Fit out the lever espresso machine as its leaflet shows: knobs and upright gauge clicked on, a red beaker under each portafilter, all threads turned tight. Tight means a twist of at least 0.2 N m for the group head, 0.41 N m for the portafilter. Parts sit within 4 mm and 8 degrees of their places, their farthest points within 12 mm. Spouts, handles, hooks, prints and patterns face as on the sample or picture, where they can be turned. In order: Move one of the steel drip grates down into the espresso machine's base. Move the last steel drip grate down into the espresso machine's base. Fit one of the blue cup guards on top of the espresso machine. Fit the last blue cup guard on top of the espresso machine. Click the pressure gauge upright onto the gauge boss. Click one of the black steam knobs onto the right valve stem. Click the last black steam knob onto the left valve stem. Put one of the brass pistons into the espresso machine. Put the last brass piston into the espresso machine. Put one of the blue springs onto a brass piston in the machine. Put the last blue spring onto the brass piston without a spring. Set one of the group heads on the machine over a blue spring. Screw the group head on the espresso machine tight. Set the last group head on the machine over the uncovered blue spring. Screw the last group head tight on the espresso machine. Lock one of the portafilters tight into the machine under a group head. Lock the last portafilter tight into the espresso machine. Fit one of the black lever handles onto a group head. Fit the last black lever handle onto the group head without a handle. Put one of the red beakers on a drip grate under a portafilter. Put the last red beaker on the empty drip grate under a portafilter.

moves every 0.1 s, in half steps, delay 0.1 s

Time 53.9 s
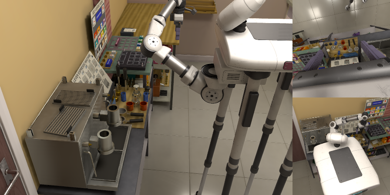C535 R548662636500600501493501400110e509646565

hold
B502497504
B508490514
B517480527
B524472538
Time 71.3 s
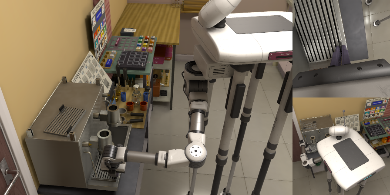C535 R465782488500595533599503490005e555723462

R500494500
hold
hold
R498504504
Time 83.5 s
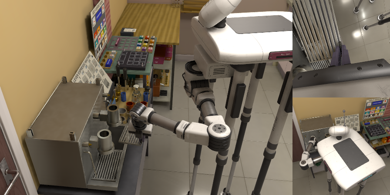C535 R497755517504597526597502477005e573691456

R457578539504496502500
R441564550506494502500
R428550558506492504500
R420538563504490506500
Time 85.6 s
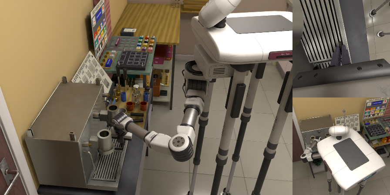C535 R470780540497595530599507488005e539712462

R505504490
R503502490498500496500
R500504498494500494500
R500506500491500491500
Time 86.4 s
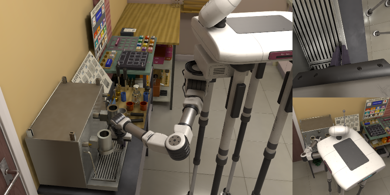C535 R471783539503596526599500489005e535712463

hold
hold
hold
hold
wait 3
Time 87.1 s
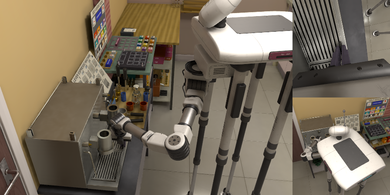C535 R471783539503596526599500489005e535711463

hold
hold
R500496500
R500482500
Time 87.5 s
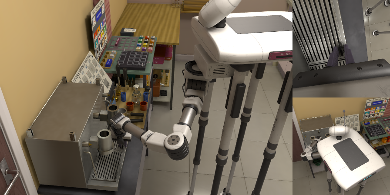C535 R471783539504597525599499489018e534711464

R504464500498496500500
R514456507496484498500
R523456517492468494495
R530460526489456491500
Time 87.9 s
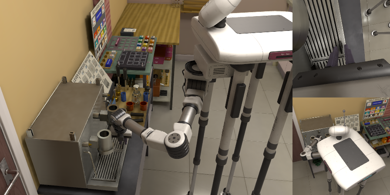C535 R472777540503597524600499494018e534708463

R532464530487450491500e484482501
R532468534486448493500e478490507
R528470536488448493500
R526474540488448495500
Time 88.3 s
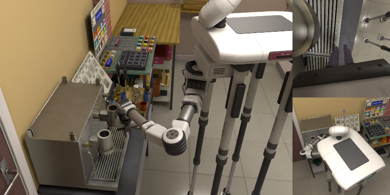C535 R479769546502599516596494528013e531704463

R521476541488446495500
R515476545488446497500
R511478549488446499500
R504480556488446499500
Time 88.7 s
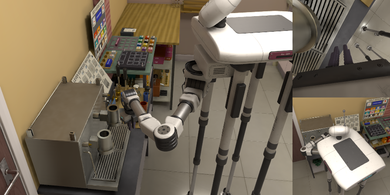C535 R484764554501600507577495563013e521702468

R498482560488446499500
R490484563488446501500e420504563
R484488567488446503500
R479492571490446505500
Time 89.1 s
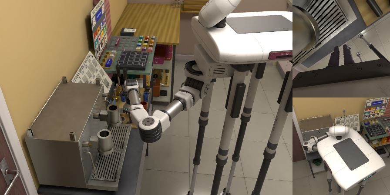C535 R484760567499600498547502588013e505701480

R473492572490448505500
R469496574490448507500
R467500574490446507500e438476596
R463502574489446509500e446462595
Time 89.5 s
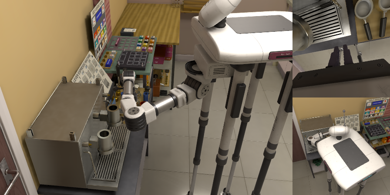C535 R478758582498599490510510599013e489700498

R459504572489448511500e454472597
R459508570491448511500
R460512568491448513500
R458512563491448513500e478494589
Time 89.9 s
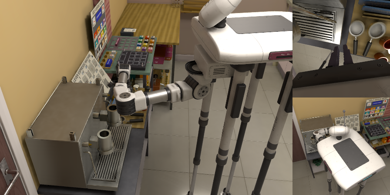C535 R470759598497598481471517594013e479695519

R460514562491448515500e482476591
R460516560491450517500e486478589
R458518557491450517500
R458520555491450517500
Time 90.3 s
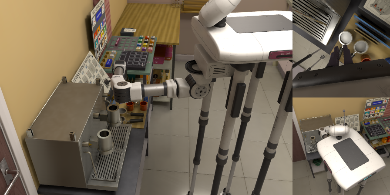C535 R462762611496596473436518574013e475692538

R460522556491450519500
R463526554491452521500
R461530550493452522500
R461536546493454522500
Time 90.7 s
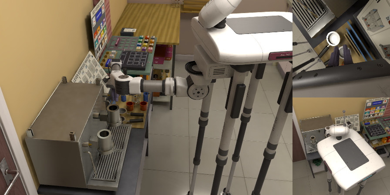C535 R453767623495593464411512544013e476695557

R466540538493460520500
R479538523495474514500
R490534507499488508500
R496520500
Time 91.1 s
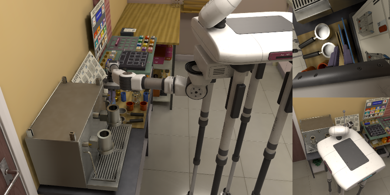C535 R447775631494590458401501517013e479700573

hold
hold
hold
R498512496
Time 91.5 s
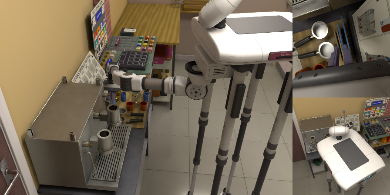C535 R446777631493591458401500515013e480701573

R497524492500498500500
R499528490
R499522492
R498514496
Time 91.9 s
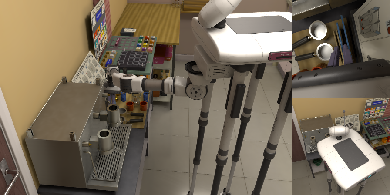C535 R446782630494591458401500515013e480703573

hold
hold
hold
R502512498
R502526498498500500487
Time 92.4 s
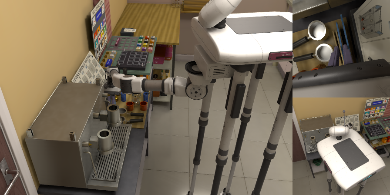C535 R445783629494591458401500515013e480704573

R500530500
R498526500
R498516500
hold
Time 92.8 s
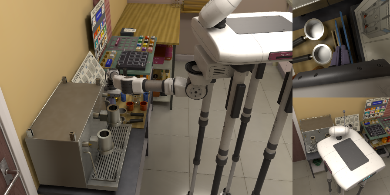C535 R445788629494590457401500515004e481707574

hold
R500490500
R502464498
R504432494
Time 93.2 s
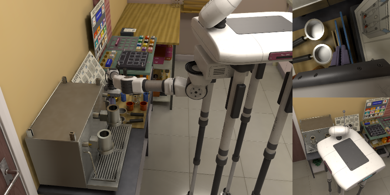C535 R445786629494590457401500515003e481707574

R509412489502502498500
R511400483502504498500
R513394479502504498500
R516392475500504498500e490420461
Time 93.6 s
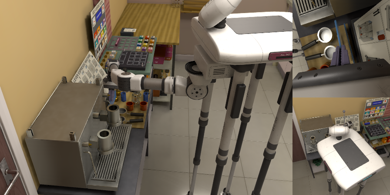C535 R447767626493591459401500517003e477697567

R518392473500506498500e498392466
R518392473502506498500e506380468
R516394471502506498500e513396461
R514392467502508498500
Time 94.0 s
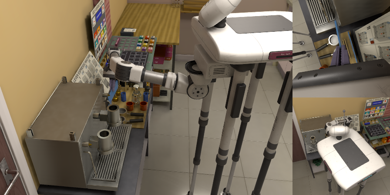C535 R451744621492592461402500521003e477676558

R516394465502510498500
R517396461502510498500
R515398459502510498500
R511402453504512498500
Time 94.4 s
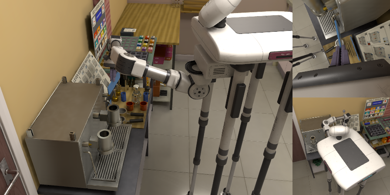C535 R454722613490592463404501528003e480660548

R510408444504516498500e522458431
R502418430504520496500e521476417
R495430420506524496500e524484411
R484448409506528498500
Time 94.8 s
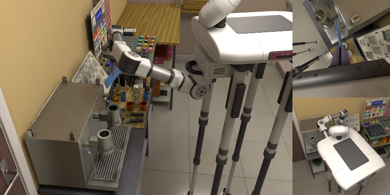C535 R455703600487594468409501541003e484651533

R474464402506530498500
R466476400506532498500
R460486399506532500500
R456490399506532500500
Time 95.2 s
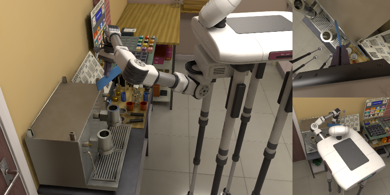C535 R449696579481595476420499560003e492650511

R454492401506532500500
R450492403506530502500
R448494402504530502500
R448492402504530504500e542520443
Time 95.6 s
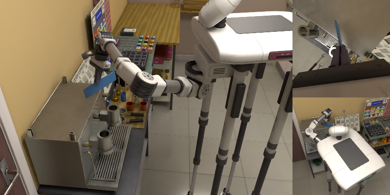C535 R439694558476596486436495577003e500655493

R448492402504530504500
R448492402504530504500
R448492404502530504500
R446492404502530506500
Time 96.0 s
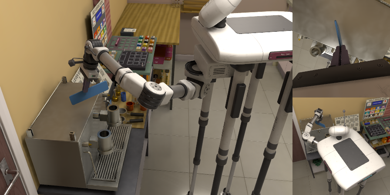C535 R427692537471595494455491589003e508660482

R446492404502530506500
R446494406503530508500
R446492406501528508500
R446492406501528508500
